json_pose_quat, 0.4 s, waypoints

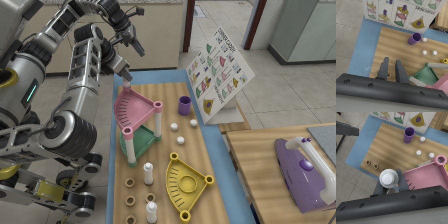R 407 88 257, 37 33 -87, 66 -75 0, 24. L 459 252 257, 50 4 -87, 8 -100 0, 18. Camera 495 -547 726, 8 69 -72, 100 -7 4
{"right": {"position": [0.407, 0.088, 0.257], "rotation": [0.090, -0.904, -0.341, -0.241], "gripper": 0.024}, "left": {"position": [0.459, 0.252, 0.257], "rotation": [0.009, -0.965, -0.039, -0.258], "gripper": 0.018}}

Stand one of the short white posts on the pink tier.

{"right": {"position": [0.407, 0.087, 0.249], "gripper": 0.014}, "left": {"position": [0.459, 0.253, 0.257]}}
